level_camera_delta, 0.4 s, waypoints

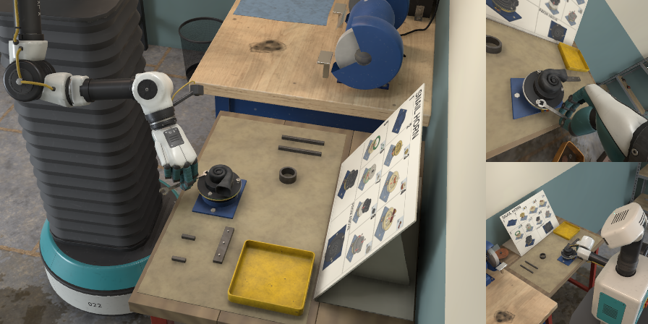R -133 957 1048, -1 100 -2, 53 -1 -85, 3, tips 15 36 125, 25 54 125, 7 54 125, -10 43 56, -22 42 51. Base. Camera 1010, 0 65 76, 100 0 0

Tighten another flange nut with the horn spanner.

R493500525500546500497t502511497i499495498m500495498r500500500l500500500 B500500500
